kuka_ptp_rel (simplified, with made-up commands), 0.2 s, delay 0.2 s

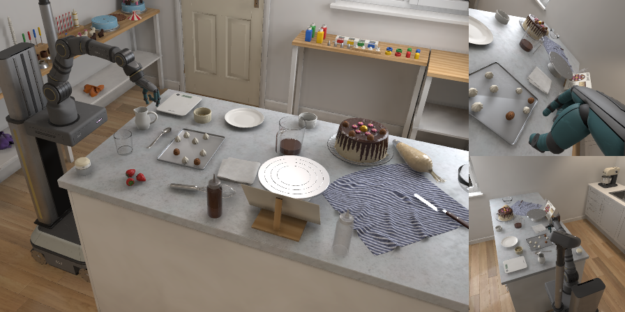R joints -1 21 -7 73 5 50 -4, 600 -23 247, 0 0 -100, 100 -4 0, 21, tips 12 16 104, 13 63 106, 5 36 62. Torso joints 576. Base. Camera 1582 -1471 1162, -32 76 -57, 92 39 1

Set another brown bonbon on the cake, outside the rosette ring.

PTP_REL {A1 0.19, A2 5.56, A3 0.24, A4 -4.43, A5 0.36, A6 -1.12, A7 0.20}
GRIP(21.5)
SET_thumb({thumb_x 0.8, thumb_y -0.6, thumb_z 1.0})
